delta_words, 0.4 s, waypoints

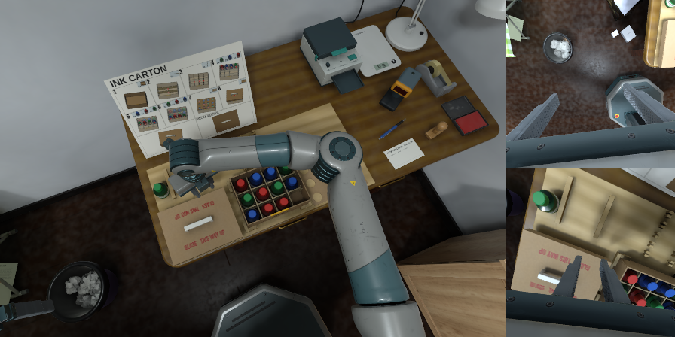R -141 873 234, 1 100 -1, 81 0 58, 37. L -490 694 -106, 0 100 0, 88 0 48, 128. Base. Camera 993, 1 95 32, 100 -1 0

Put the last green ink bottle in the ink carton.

R left 165 down 6 away 20 ccw 9 open 3 L right 0 B500500500
